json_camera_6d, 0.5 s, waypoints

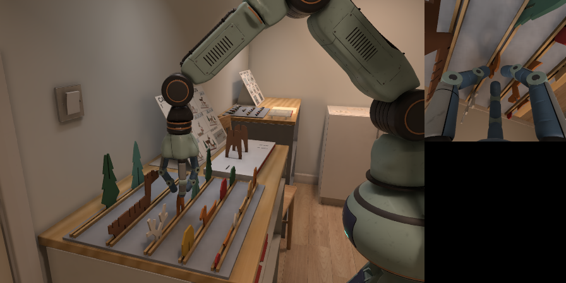R -80 120 770, 0 96 29, 95 10 -30, 21, tips 0 -18 147, 16 9 147, -16 10 147. Base. Camera 422, 0 -96 -29
{"arm": {"position": [-0.080, 0.120, 0.770], "rotation": [0.315, -0.272, 0.909, 0.949, 0.095, -0.300], "gripper": 0.021, "thumb": [0.000, -0.018, 0.147], "index": [0.016, 0.009, 0.147], "middle": [-0.016, 0.010, 0.147]}, "base": [0.000, 0.000, 0.000]}

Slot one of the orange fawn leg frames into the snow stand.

{"arm": {"position": [-0.080, 0.143, 0.777], "rotation": [0.315, -0.272, 0.909, 0.949, 0.100, -0.299], "gripper": 0.002, "thumb": [0.000, -0.008, 0.147], "index": [0.008, 0.004, 0.147], "middle": [-0.008, 0.005, 0.147]}, "base": [0.000, 0.000, 0.000]}
